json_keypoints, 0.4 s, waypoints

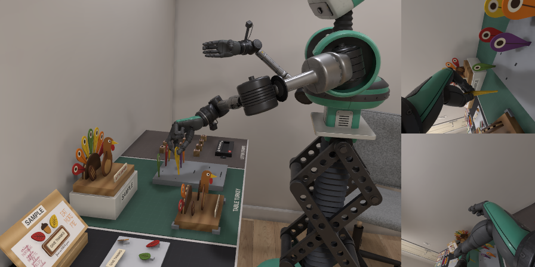R 471 -201 457, 16 99 -1, 99 -16 -5, 96, tips 15 -12 123, 21 106 124, 4 106 125, -13 107 122, -28 104 102. L 516 231 135, 4 74 -68, -100 0 -5, 0, tips 14 -39 125, 24 -50 125, 6 -54 125, -10 -42 56, -22 -42 51. Base. Camera 202 1407 589, 19 -93 -30, -98 -21 5
{"right": {"points": [451.9, -319.3, 458.8, 413.7, -191.6, 460.2, 528.1, -210.0, 454.6], "thumb": [14.9, -12.0, 123.1], "index": [21.1, 105.7, 124.2], "middle": [3.9, 106.3, 125.3], "ring": [-12.5, 106.7, 121.6], "little": [-28.1, 104.4, 102.2]}, "left": {"points": [511.8, 142.4, 216.2, 506.4, 230.7, 134.6, 526.4, 230.7, 135.7], "thumb": [14.0, -39.0, 124.8], "index": [24.0, -49.8, 125.4], "middle": [6.3, -53.8, 124.8], "ring": [-10.3, -42.2, 55.8], "little": [-22.0, -42.0, 50.6]}, "base": [0.0, 0.0, 0.000]}

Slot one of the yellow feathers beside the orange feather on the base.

{"right": {"points": [451.6, -318.4, 459.1, 413.5, -190.7, 460.4, 527.9, -209.1, 454.8]}, "left": {"points": [462.9, 298.7, 277.4, 458.4, 366.1, 177.7, 478.5, 366.3, 179.1], "thumb": [17.8, -60.2, 116.4], "index": [21.5, -43.7, 122.2], "middle": [5.3, -47.0, 121.1], "ring": [-10.6, -42.5, 55.7], "little": [-21.3, -41.2, 51.0]}, "base": [-0.2, 0.0, 0.000]}
